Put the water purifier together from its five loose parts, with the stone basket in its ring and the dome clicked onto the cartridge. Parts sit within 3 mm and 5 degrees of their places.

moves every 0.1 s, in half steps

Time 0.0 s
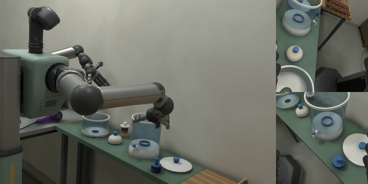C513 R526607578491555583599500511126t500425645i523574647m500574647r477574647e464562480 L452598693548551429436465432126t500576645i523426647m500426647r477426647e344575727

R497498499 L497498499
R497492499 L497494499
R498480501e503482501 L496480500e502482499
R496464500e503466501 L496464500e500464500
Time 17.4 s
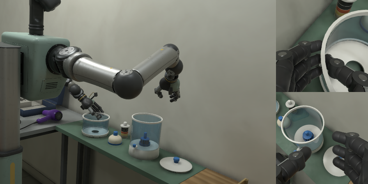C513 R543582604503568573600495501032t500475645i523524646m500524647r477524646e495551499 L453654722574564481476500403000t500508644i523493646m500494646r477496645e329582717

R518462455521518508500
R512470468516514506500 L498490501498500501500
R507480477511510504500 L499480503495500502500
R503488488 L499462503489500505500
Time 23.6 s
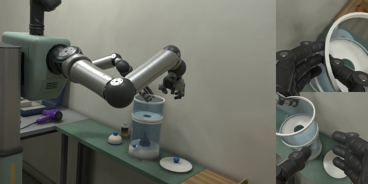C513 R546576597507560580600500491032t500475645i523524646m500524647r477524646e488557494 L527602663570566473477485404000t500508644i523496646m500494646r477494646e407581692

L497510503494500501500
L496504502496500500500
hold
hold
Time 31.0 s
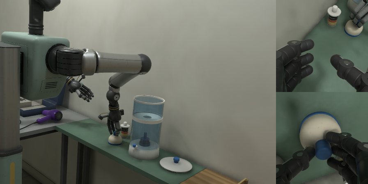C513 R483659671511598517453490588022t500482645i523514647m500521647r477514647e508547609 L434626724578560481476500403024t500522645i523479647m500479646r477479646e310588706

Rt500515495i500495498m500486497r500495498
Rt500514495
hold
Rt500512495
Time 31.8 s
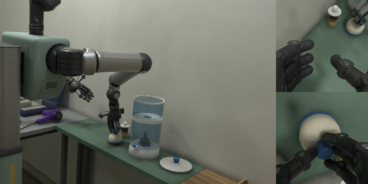C513 R483656672511598517453490588020t500484644i523509645m500522648r477509644e509545608 L434626724578560481476500403024t500522645i523479647m500479646r477479646e310588706

R501452497
R500464496
R499478498
hold
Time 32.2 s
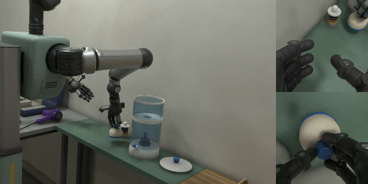C513 R483648672511598517453490588020t500484644i523509645m500522648r477509644e509540607 L433626724578560481476500403024t500522645i523479647m500479646r477479646e310588706

hold
hold
R502480499503500501500
R505460502
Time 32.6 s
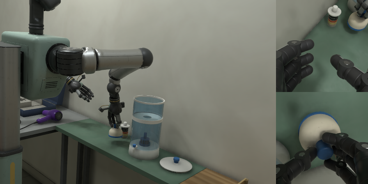C513 R483647672511598517453490588020t500484644i523509645m500522648r477509644e510539606 L434626724578560481476500403024t500522645i523479647m500479646r477479646e310588706

R509444505505500502500
R508440508e505466482
R507444506503500503500e503468486
R506452504503500501500e501474488
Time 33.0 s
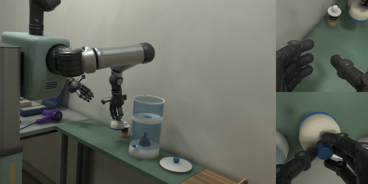C513 R485635674509597520453486587020t500484644i523509645m500522648r477509644e511533603 L434626724578560481476500403024t500522645i523479647m500479646r477479646e310589706

R505464502503500501500e502482490
R503474501503500501500e500488496
R502486499
Rt500511496m500482494
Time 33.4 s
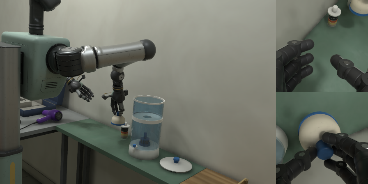C513 R486630675509597522453485587020t500485644i523509645m500522648r477509644e511529601 L434626724578560481476500403024t500522645i523479647m500479646r477479646e310588706

hold
hold
R508500514
R519502533
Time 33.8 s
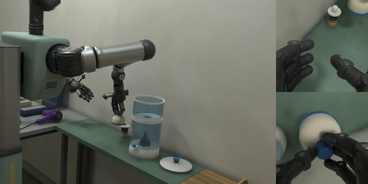C513 R487630677509597522453485587020t500485644i523509645m500522648r477509644e511530602 L434626724578560481476500403024t500522645i523479647m500479646r477479646e310588706

R530504553503500501500
R535506565
R534506562503500501500
R526504550e480508533
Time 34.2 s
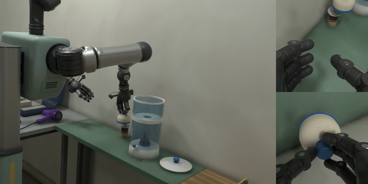C513 R494632691508597523453483587020t500485644i523509645m500522648r477509644e507533608 L434626724578560481476500403024t500522645i523479647m500479646r477479646e310588706

R518504531e484506524
R511502515e491508515
R504506505e495508509
R500508500
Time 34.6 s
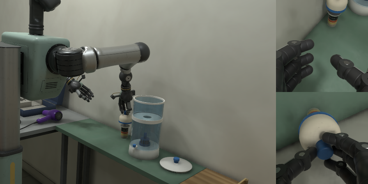C513 R497634695508597523453483587020t500485644i523509645m500522648r477509644e505534612 L434626724578560481476500403024t500522645i523479647m500479646r477479646e310589706

R499510498
R500512496
R500514496
R500514496
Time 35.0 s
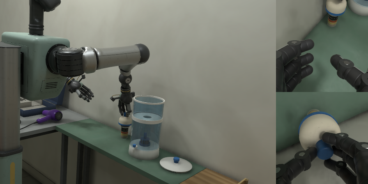C513 R497637695508597523453483587020t500485644i523509645m500522648r477509644e505536612 L434626724578560481476500403024t500522645i523479647m500479646r477479646e310589706

R500508496
hold
hold
R499498498
hold
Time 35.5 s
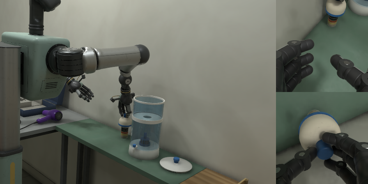C513 R497638695508597523453483587020t500485644i523509645m500522648r477509644e505537613 L434626724578560481476500403024t500522645i523479647m500479646r477479646e310589706

R499506498501500502500
R500514496
R500520496t500510497i500499500m500481494r500499500
R498524496
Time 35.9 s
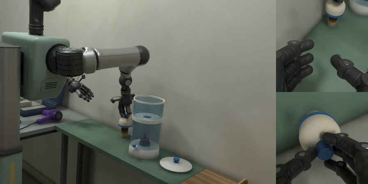C513 R497640695508597524453482587019t500485644i523509645m500522648r477509644e505538613 L433626724578560481476500403024t500522645i523479647m500479646r477479646e310589706

R498530495
R499536494t500512495m500484496
R500534496
hold
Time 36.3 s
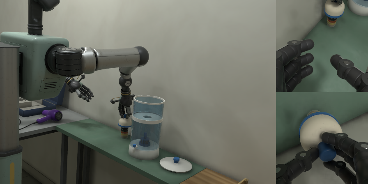C513 R497641695508597525453482587019t500488642i523508645m500525649r477508644e505539613 L433626723578560481476500403024t500522645i523479647m500479646r477479646e310589706

hold
hold
R498520496
R498510495
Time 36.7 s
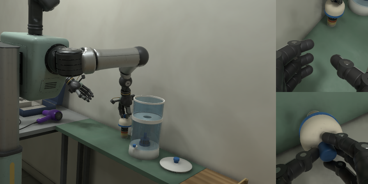C513 R497641695508597524453482586019t500488642i523509645m500525649r477508644e505539613 L433626723578560481476500403024t500522645i523479647m500479646r477479646e310589706

R498498496
R498486495
R498472495e495480504
R498458496
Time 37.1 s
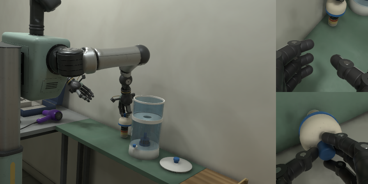C513 R497637695507597523453483587019t500487643i523508645m500524649r477508644e505537612 L434626724578560481476500403024t500522645i523479647m500479646r477479646e310589706

R498458496
R498468495
R498482496
Rt500512496m500483495
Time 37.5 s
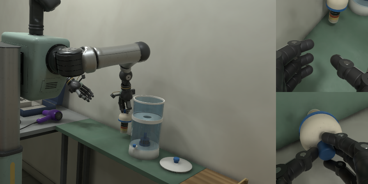C513 R496632695507597524453482587019t500487643i523508645m500524649r477508644e506533611 L433626724578560481476500403024t500522645i523479647m500479646r477479646e310589706

hold
hold
R500496496
Rt500510496
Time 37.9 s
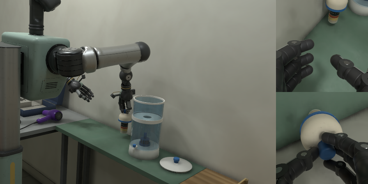C513 R497632695507597524453483587019t500488644i523508645m500525650r477508644e506533611 L434626724578560481476500403024t500522645i523479647m500479646r477479646e310589706

Rt500509496r500501500
Rt500508496i500501500m500483495
Rm500484495
hold
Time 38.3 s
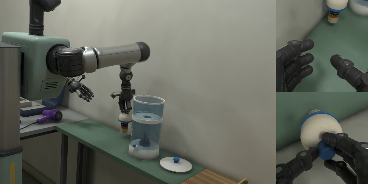C513 R497632695507597524453482587020t500487644i523509645m500524650r477509644e506533611 L434626724578560481476500403024t500522645i523479647m500479646r477479646e310589706

Rt500509496
Rt500510495i500499500m500483495
Rt500511495r500499500
Rt500512495
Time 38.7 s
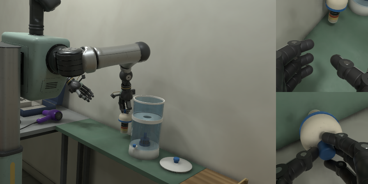C513 R497632695507597524453482587019t500487644i523508645m500524650r477509644e506533611 L434626724578560481476500403024t500522645i523479647m500479646r477479646e310589706

Rm500482495
hold
hold
Rt500510496m500482495
